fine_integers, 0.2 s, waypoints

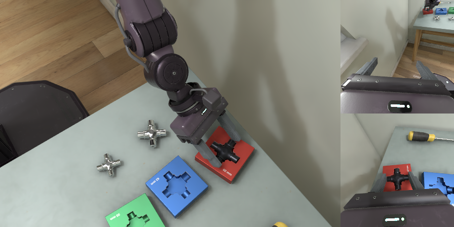R 391 -666 36, 21 -66 -72, -95 -31 0, 61. L 394 54 187, 41 -70 -59, -91 -35 -22, 110. Camera 139 -872 742, 26 42 -87, 82 -57 -3
39104,-66583,3643,20672,-15082,8411,6143,39415,5370,18679,20072,-15511,11920,11000

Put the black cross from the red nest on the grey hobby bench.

39120,-66415,5399,20921,-14844,8489,5144,39420,5307,18689,20066,-15512,11937,11000
